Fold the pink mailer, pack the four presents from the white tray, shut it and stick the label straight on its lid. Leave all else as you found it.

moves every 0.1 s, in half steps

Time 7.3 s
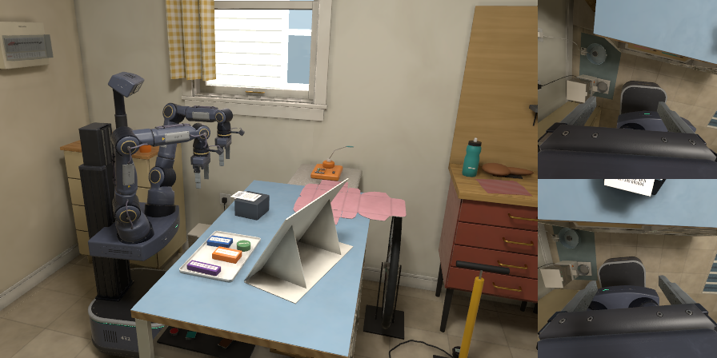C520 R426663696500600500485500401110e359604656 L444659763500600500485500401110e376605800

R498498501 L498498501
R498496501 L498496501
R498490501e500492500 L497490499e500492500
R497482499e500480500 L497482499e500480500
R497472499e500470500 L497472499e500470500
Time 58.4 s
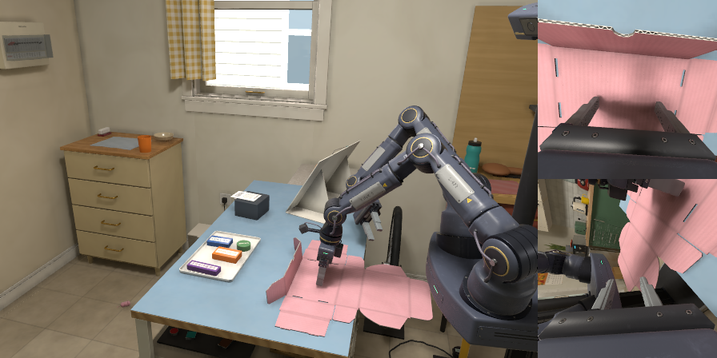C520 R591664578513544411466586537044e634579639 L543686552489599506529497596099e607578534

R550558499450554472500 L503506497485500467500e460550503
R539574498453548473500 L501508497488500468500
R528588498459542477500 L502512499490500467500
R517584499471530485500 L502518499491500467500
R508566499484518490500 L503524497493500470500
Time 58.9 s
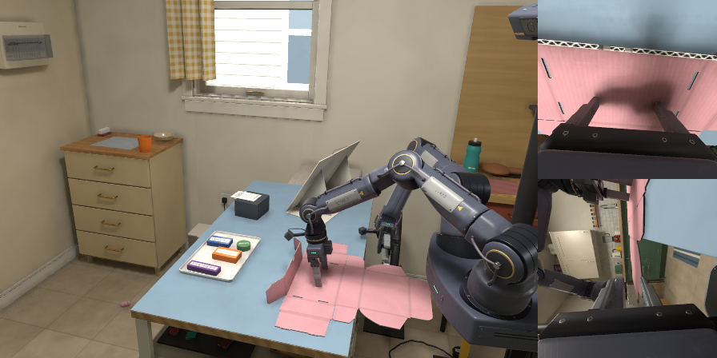C520 R602682579477504403497600505044e647612650 L543688552518598494529500596099e594591533

R502538499493510494500 L503526497494500481500
R499514498
hold
hold
hold
hold
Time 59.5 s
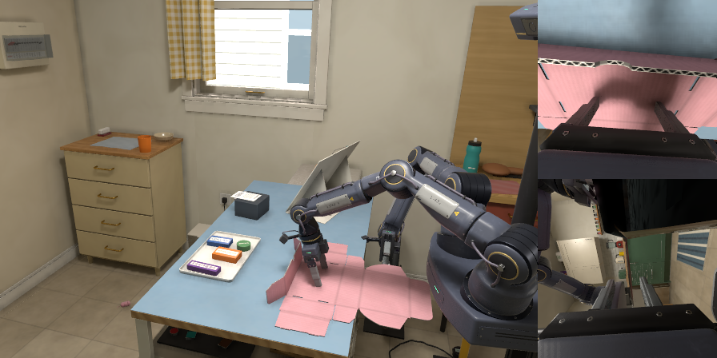C520 R602688579471500404500600499044e649618650 L543688552530595491529500596099e589595531

R498498501
hold
hold
hold
R484504459
R472508418
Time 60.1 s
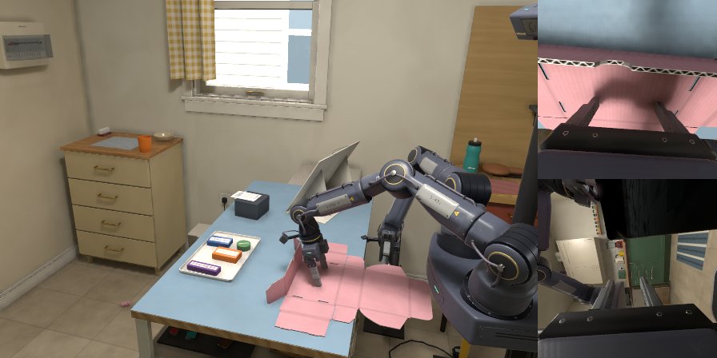C520 R601689577471500404500600500044e648619650 L543688552530595491529500596099e589595531

R469504402
R476502417502500499500
R482500436
R487500456
R494498476
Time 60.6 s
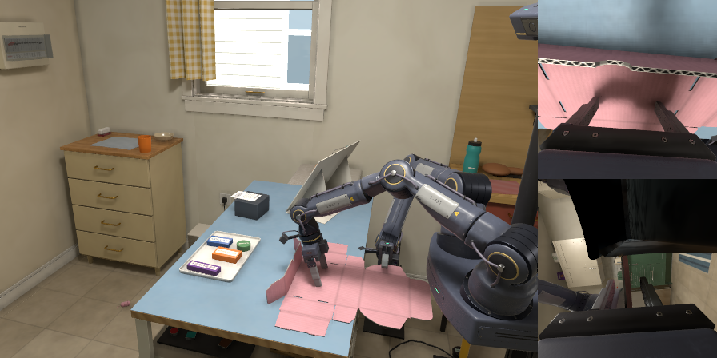C520 R595690558471500404500600500044e641626649 L543688552530595491529500596099e589595531

hold
hold
R500500500500500500460
R500500500500500500460
R499500498500500500460
R499500498
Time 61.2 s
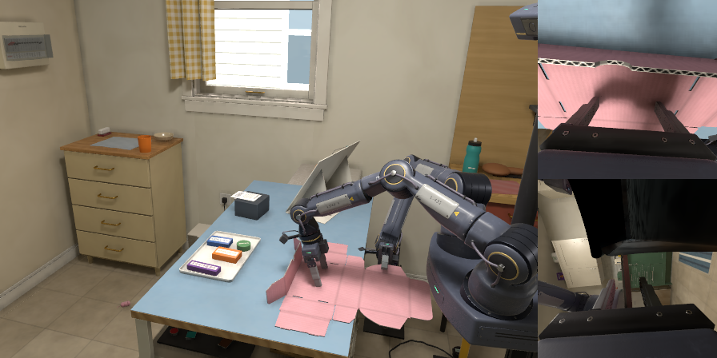C520 R595689557471500404500600500035e641627649 L543688552530595491529500596099e589595531

R499500498500500500460
R499500498500500500472
hold
hold
hold
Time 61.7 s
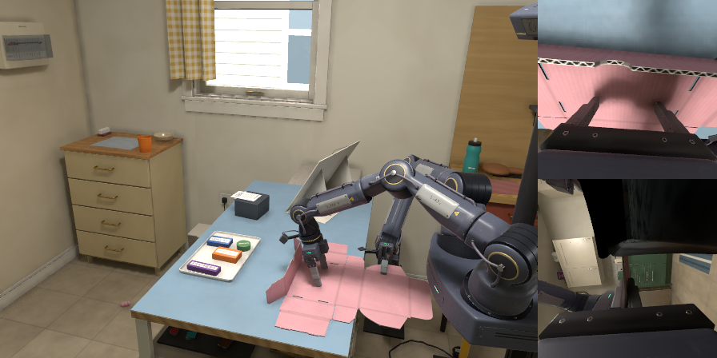C520 R595689557471500404499600500003e641627649 L543688552530595491529500596099e589595531

hold
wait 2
R499490498500500496500
R497476499499500494500
R494460501496500486500
R489448500495500478500
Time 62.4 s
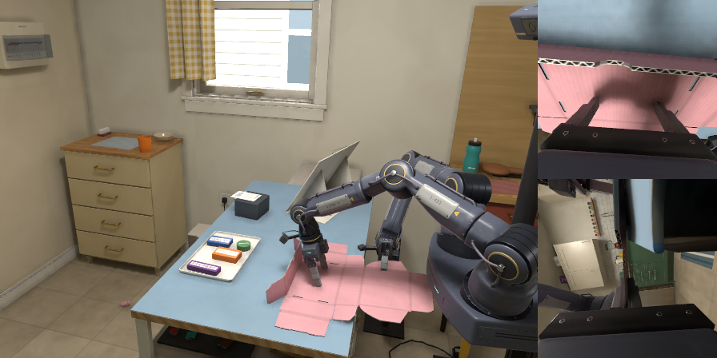C520 R594684557471500404508600498002e641623649 L543688552530595491529500596099e589595531

R482442504491500471500
R474438505490500467500
R466434507485500461500 L503528497500500500500
R458432508483502453500
R454438510483502453500
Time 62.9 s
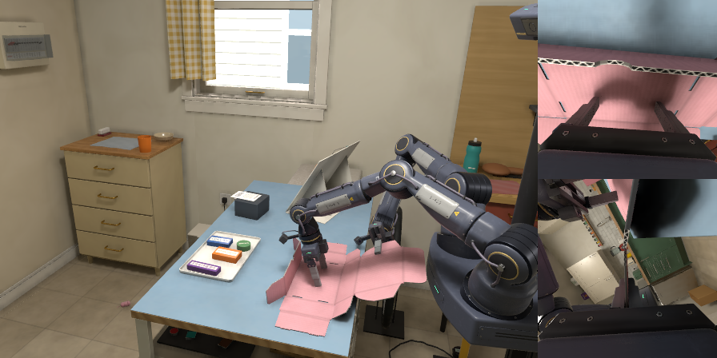C520 R588670559472501404543590489003e634606647 L543688552530595491529500596099e589596531

R449448510484502455500
R444454512487502456500
R440464514487502457500
R439472515489502466500
R440482514490502474500
